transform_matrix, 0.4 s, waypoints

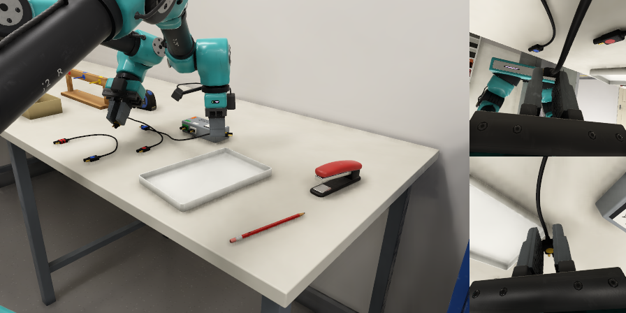R 777 -183 865, -1 -6 -100, 90 43 -4, 16. L 691 70 885, -68 -11 -73, 20 -98 -3, 16. Camera -87 -621 1214, 84 38 -40, 42 -91 2
right matrix: -0.430 0.902 -0.014 0.777 0.901 0.429 -0.062 -0.183 -0.050 -0.039 -0.998 0.865; gripper: 0.016
left matrix: 0.710 0.202 -0.675 0.691 0.170 -0.979 -0.114 0.070 -0.684 -0.034 -0.729 0.885; gripper: 0.016

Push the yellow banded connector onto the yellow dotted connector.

right matrix: -0.876 0.483 -0.004 0.728 0.483 0.875 -0.031 -0.172 -0.011 -0.029 -1.000 0.875; gripper: 0.000
left matrix: 0.598 0.530 -0.601 0.723 0.366 -0.848 -0.384 -0.025 -0.713 0.010 -0.701 0.895; gripper: 0.000
